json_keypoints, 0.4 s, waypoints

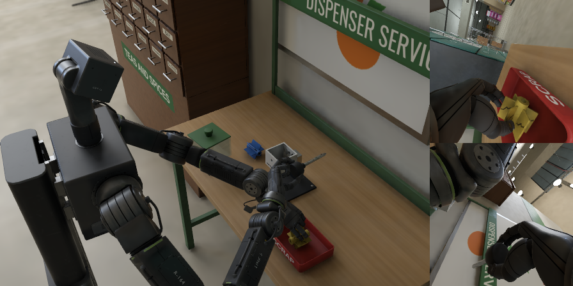R 561 -150 1047, 99 14 0, -13 90 41, 33, tips 13 16 104, 20 61 105, 5 62 105, -9 36 47, -18 35 43. L 562 -186 818, 49 -17 -86, 0 98 -20, 32, tips 13 -17 104, 20 -61 105, 5 -63 105, -8 -35 49, -19 -34 44. Base. Camera 1 -973 1945, 29 73 -62, 91 -42 -7
{"right": {"points": [442.1, -167.5, 1047.4, 564.4, -174.3, 1036.4, 557.4, -126.2, 1058.2], "thumb": [12.8, 15.8, 104.5], "index": [19.6, 61.5, 105.4], "middle": [5.1, 61.9, 105.2], "ring": [-8.7, 35.8, 47.1], "little": [-18.3, 35.1, 42.5]}, "left": {"points": [503.5, -165.4, 921.2, 561.7, -160.1, 813.2, 561.8, -211.4, 823.4], "thumb": [12.7, -17.2, 104.0], "index": [19.9, -61.2, 105.3], "middle": [5.4, -62.9, 105.2], "ring": [-8.4, -35.0, 48.6], "little": [-18.5, -34.4, 43.8]}, "base": [0.0, 0.0, 0.000]}

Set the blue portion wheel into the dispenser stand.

{"right": {"points": [442.0, -167.6, 1047.5, 563.3, -167.7, 1039.6, 558.2, -132.9, 1055.4], "thumb": [15.2, 45.7, 94.4], "index": [17.7, 45.5, 101.4], "middle": [4.8, 46.4, 99.4], "ring": [-9.0, 35.2, 47.0], "little": [-18.0, 35.1, 42.4]}, "left": {"points": [491.2, -131.1, 957.9, 553.8, -120.4, 850.3, 558.1, -187.4, 868.6], "thumb": [12.7, -8.3, 104.0], "index": [19.9, -70.5, 104.7], "middle": [5.3, -70.9, 105.1], "ring": [-8.3, -33.7, 54.2], "little": [-17.9, -33.2, 48.9]}, "base": [-0.1, 0.1, 0.001]}
